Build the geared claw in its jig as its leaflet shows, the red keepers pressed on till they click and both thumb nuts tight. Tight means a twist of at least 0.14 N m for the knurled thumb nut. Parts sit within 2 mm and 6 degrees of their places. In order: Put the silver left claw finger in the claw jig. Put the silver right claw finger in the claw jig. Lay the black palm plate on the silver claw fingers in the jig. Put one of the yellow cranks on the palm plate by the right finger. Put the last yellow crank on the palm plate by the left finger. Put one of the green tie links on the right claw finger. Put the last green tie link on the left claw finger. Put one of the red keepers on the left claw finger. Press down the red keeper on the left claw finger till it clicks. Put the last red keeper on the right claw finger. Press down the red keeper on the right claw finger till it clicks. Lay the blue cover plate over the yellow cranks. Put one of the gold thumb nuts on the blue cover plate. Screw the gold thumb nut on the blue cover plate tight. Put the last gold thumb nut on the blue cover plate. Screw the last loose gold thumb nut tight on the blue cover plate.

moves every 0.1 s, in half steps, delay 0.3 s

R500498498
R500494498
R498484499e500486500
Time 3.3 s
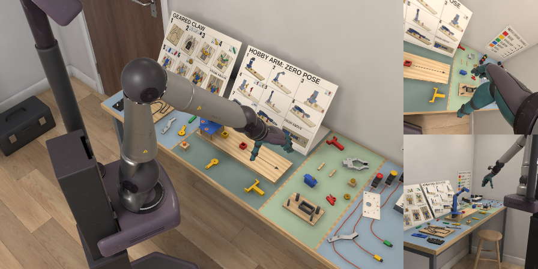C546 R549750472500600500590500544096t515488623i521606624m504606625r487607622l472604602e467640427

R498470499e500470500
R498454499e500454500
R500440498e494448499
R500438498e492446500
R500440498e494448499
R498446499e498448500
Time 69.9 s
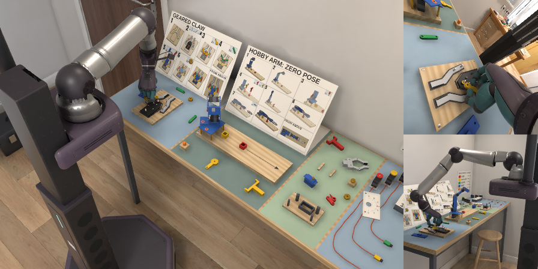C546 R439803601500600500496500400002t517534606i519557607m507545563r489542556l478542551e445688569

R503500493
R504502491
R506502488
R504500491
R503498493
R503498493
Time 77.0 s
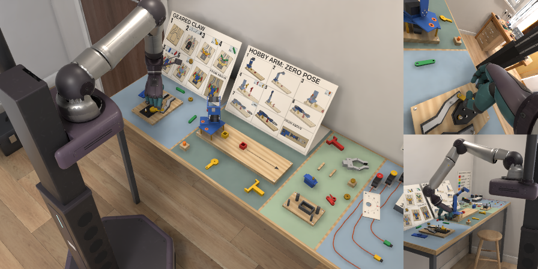C546 R450796580500600500501500400012t517528606i518566607m506543574r490541565l479539559e455673560

R545498391500394500500e469446501
R537498403500394498500e460458513
R532498417500400498500e456472523
R528498426498406499500e464486523
R527498432498410500500e486500511
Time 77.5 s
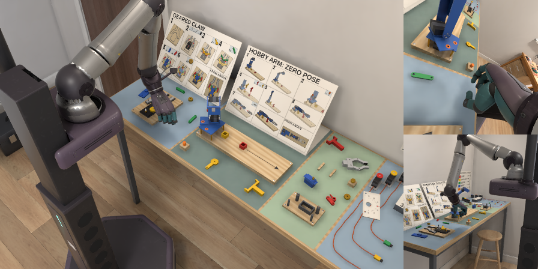C546 R461795555500600501561501421012t517528606i518566607m506543574r490540566l479539559e456660554

R526498434498412500500e524512486
R524500437500410500500e572522446
R526500436502408500500e594528421
R526500436502404500500e602528400
R526500436502400501500e606520364
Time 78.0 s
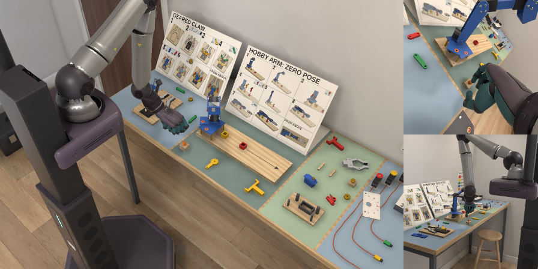C546 R468795540500600499597500477012t517528606i518566607m506543574r490540566l479539559e451657556

R526500436504398501500e601510341
R530500434504396499500e581498344
R529498432504396499500e552494369
R531498431504394499500e532496398
R530498427502394500500e520498428
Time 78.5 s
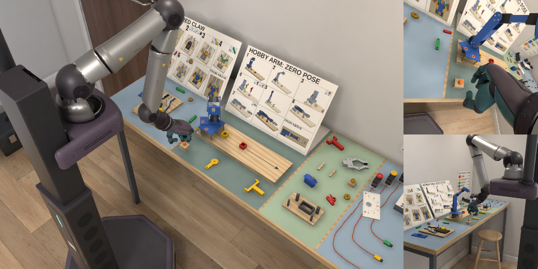C546 R474795527499600499588501547012t517528606i518566607m506543574r490540566l479539559e472661534

R533500422502392500500e517508449
R534500418500388500500e514520472
R535504412500388500500
R536508406500388500500
R541526427500392500500
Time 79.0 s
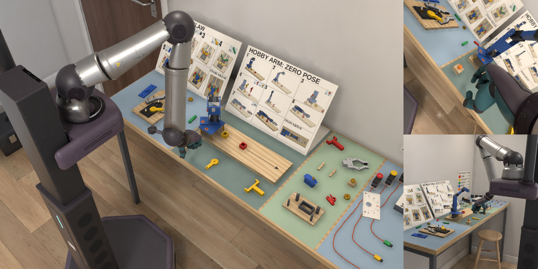C546 R480795512500600500529500596012t517528606i518566607m506543574r490540566l479539559e480661514

R545550463500396502500
R556558512500412502500
R567546550498432500500
R566526565500458498500
R553512560500478498500
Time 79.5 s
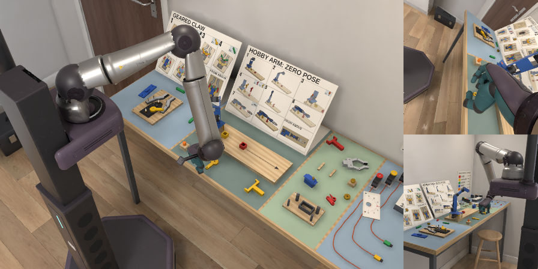C546 R490800498500600501452499588012t517528606i518566607m506543574r490540566l479539559e484671513

R534504539
hold
hold
hold
hold
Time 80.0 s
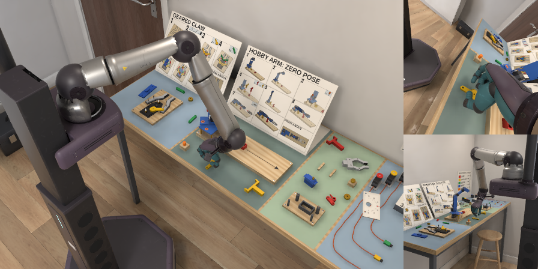C546 R501805509500600500431500572012t517528606i518566607m506543574r490540566l479539559e483682522

hold
hold
R498500500
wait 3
R499516502
R500532502
R500540502
R500534500
R498524500
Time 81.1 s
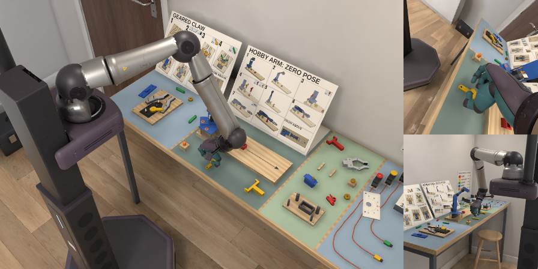C546 R501806510500600500431500573012t517528606i518566607m506543574r490540566l479539559e483682522

R498516500
R498510500
hold
hold
Rt500505501i500496501
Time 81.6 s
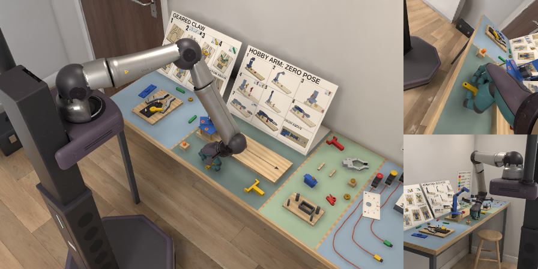C546 R502813510500600500431500573012t517528606i518566607m506543574r490540566l479539559e484689521

hold
Ri500496501
Rt500502500i500495501
hold
Rt500502499i501495500
R499500496t500502500i501495500
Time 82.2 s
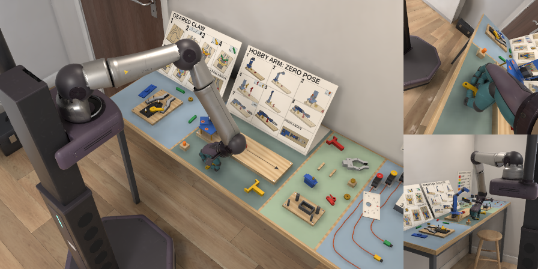C546 R502813510500600500431500573007t517532607i518563607m506543574r490540566l479539559e484689521

Rt500503500i501495500
R499500496t500499500i500499500
Rt501501498i500498498m500500498r500500498l500500499
Rt501503497i500497497m500500497r500500497l501500497
Rm500500497
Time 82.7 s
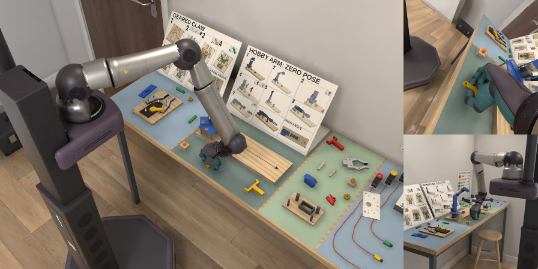C546 R502813511500600500431500573002t517534607i519558608m506543574r490540566l479539559e484689521

Rt500504499i501496499m500500497r500500497l501501497
R498494499m500500497r500500497
R498488499m500500497l500500498
R498480500m500500497r500500497l500500498
R498472500t500505498i500495498m500500497l500500498
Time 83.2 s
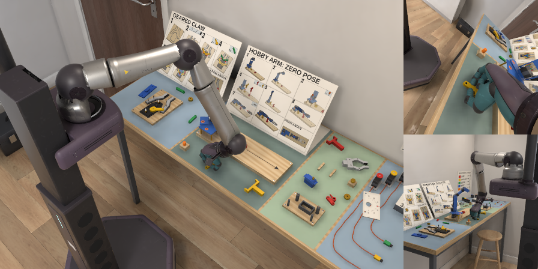C546 R502813510500600500431500573001t518534605i518558607m506544571r490540563l479539556e484689521

R498464500
R500460500m500500497r500501498l500501498
R498470499
hold
Rm500501498r500501499l500501499
